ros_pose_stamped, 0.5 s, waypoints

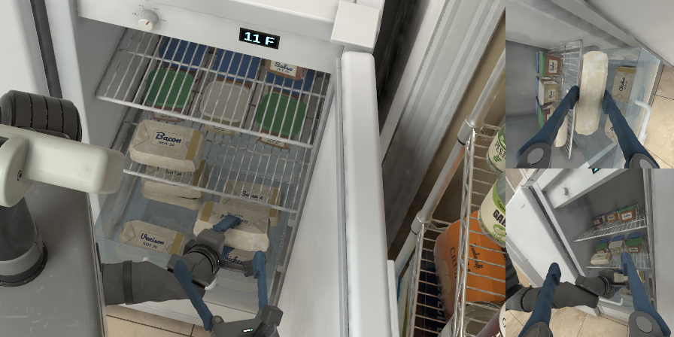R 294 132 522, -7 99 -9, 98 5 -19, 124. L 365 329 274, 48 65 -59, -28 -52 -80, 45. Camera 128 -422 1596, 20 56 -81, 97 -22 9
right_pose: {position: {x: 0.2941, y: 0.1322, z: 0.5225}, orientation: {x: -0.553, y: -0.489, z: -0.410, w: 0.537}}
right_gripper: {position: 0.1240}
left_pose: {position: {x: 0.3646, y: 0.3289, z: 0.2745}, orientation: {x: -0.858, y: 0.243, z: -0.160, w: 0.423}}
left_gripper: {position: 0.0445}

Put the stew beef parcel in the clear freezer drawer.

right_pose: {position: {x: 0.2940, y: 0.1322, z: 0.5224}, orientation: {x: -0.553, y: -0.489, z: -0.409, w: 0.537}}
left_pose: {position: {x: 0.3820, y: 0.3658, z: 0.1816}, orientation: {x: -0.927, y: 0.244, z: -0.134, w: 0.253}}
left_gripper: {position: 0.0358}
